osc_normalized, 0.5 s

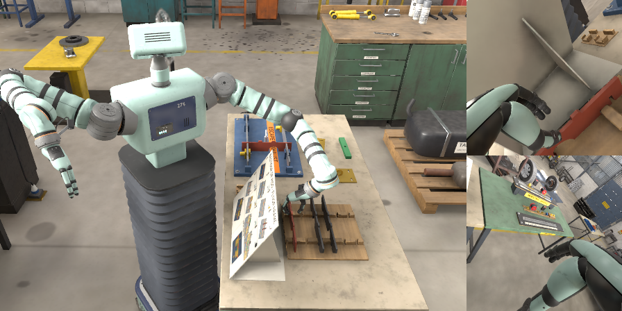R 259 -430 434, 0 0 -100, 100 0 0, 81, tips 13 -10 103, 18 89 104, 3 90 105. L 437 287 93, -1 -1 -100, 59 81 -1, 28, tips 12 -19 104, 17 -59 105, 3 -59 105. Base. Camera 1257 -578 1151, -67 48 -57, 58 82 0

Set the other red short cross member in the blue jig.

[-0.003, 0.001, 0.002, 0.000, 0.000, 0.000, -1.00, 0.000, 0.000, 0.000, 0.000, 0.000, 0.000, 0.000, 0.000, 0.000, -0.001, 0.001, -0.034, 0.000, -0.003, 0.006, 0.30, 0.000, 0.000, 0.000, 0.000, 0.000, 0.000, 0.000, 0.000, 0.000, 0.000, 0.000, 0.000]
